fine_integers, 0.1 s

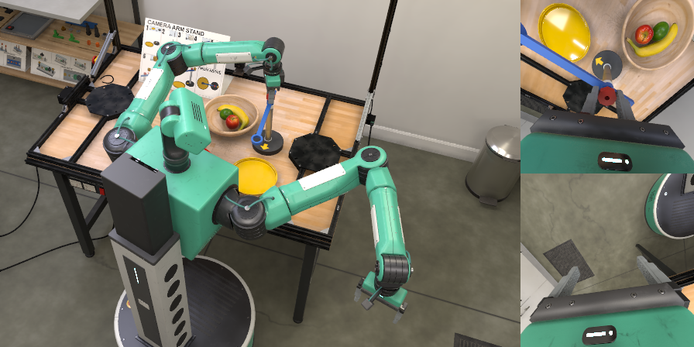R 80 -684 185, 0 0 -100, 0 100 0, 110. L 602 11 254, 0 0 -100, 76 64 0, 32. Base. Camera -740 -764 1584, 57 34 -75, 55 -84 4
8015,-68360,18515,0,-31393,-33,11000,60243,1128,25440,-13233,-28485,-3,3237,0,0,0

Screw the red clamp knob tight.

8011,-68377,18504,0,-31406,-17,11000,60200,1115,25448,-13227,-28472,-11,4337,-2,-8,-1
